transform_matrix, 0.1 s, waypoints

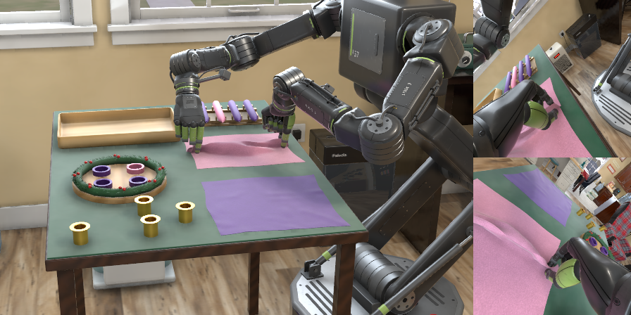R 551 -52 13, 1 -1 -100, 22 97 -1, 0, tips 16 37 123, 18 52 123, 6 45 62, -10 43 56, -22 42 51. L 325 -10 13, 1 -2 -100, 23 97 -1, 0, tips 16 -42 121, 16 -58 124, 6 -45 63, -10 -43 56, -22 -42 51. Base. Camera 1150 1652 720, -36 -86 -38, -92 38 1
right matrix: -0.974 0.224 0.005 0.551 0.224 0.974 -0.008 -0.052 -0.007 -0.007 -1.000 0.013; gripper: 0.000; thumb: 0.016 0.037 0.123; index: 0.018 0.052 0.123; middle: 0.006 0.045 0.062; ring: -0.010 0.043 0.056; little: -0.022 0.042 0.051
left matrix: -0.973 0.232 0.009 0.325 0.232 0.973 -0.015 -0.010 -0.012 -0.013 -1.000 0.013; gripper: 0.000; thumb: 0.016 -0.042 0.121; index: 0.016 -0.058 0.124; middle: 0.006 -0.045 0.063; ring: -0.010 -0.043 0.056; little: -0.022 -0.042 0.051
base: 0.000 0.000 0.000

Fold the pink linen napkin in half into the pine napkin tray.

right matrix: -0.975 0.223 0.003 0.551 0.223 0.975 -0.006 -0.051 -0.004 -0.005 -1.000 0.013; thumb: 0.017 0.046 0.120; index: 0.019 0.046 0.120; middle: 0.006 0.045 0.063; ring: -0.011 0.043 0.056
left matrix: -0.976 0.217 0.001 0.326 0.217 0.976 -0.004 -0.006 -0.002 -0.004 -1.000 0.013; thumb: 0.016 -0.046 0.120; index: 0.017 -0.048 0.120; middle: 0.006 -0.045 0.064; ring: -0.010 -0.044 0.056; little: -0.021 -0.041 0.051
